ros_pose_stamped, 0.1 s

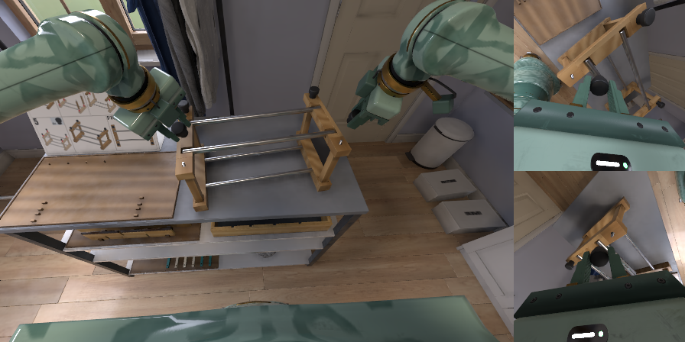R 491 -253 287, 38 6 -92, -85 41 -32, 30. L 471 148 286, 36 -15 -92, 70 -60 37, 30. Base. Camera 123 -4 594, 59 -3 -81, -5 -100 0
right_pose: {position: {x: 0.4911, y: -0.2527, z: 0.2866}, orientation: {x: -0.537, y: 0.821, z: -0.079, w: 0.179}}
right_gripper: {position: 0.0303}
left_pose: {position: {x: 0.4712, y: 0.1476, z: 0.2864}, orientation: {x: 0.886, y: 0.420, z: 0.133, w: 0.149}}
left_gripper: {position: 0.0303}
base: {forward: 0.0000, left: 0.0000, turn_left: 0.000}

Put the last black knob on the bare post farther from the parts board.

right_pose: {position: {x: 0.4881, y: -0.2470, z: 0.2808}, orientation: {x: -0.545, y: 0.833, z: -0.038, w: 0.086}}
right_gripper: {position: 0.0000}
left_pose: {position: {x: 0.4681, y: 0.1539, z: 0.2807}, orientation: {x: 0.901, y: 0.422, z: 0.065, w: 0.074}}
left_gripper: {position: 0.0005}
base: {forward: -0.0001, left: -0.0001, turn_left: 0.000}
